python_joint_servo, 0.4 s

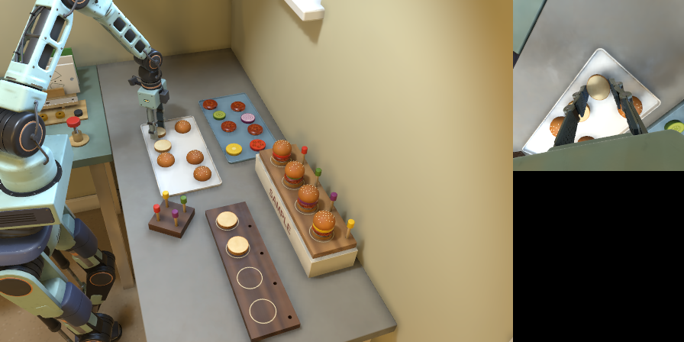R joints -61 44 -12 104 16 33 63, 331 387 29, 0 1 -100, 41 91 1, 48. Torso joints 427. Base. Camera 426 -918 1044, 15 71 -69, 99 -16 4
arm.servo_j([-1.068, 0.776, -0.209, 1.819, 0.284, 0.569, 1.103])
arm.gripper.move(0.048)
torso.move(0.427)
base.move(0.000, 0.000, 0.000)

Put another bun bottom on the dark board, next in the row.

arm.servo_j([-1.024, 0.662, -0.228, 1.896, 0.259, 0.604, 1.054])
arm.gripper.move(0.046)
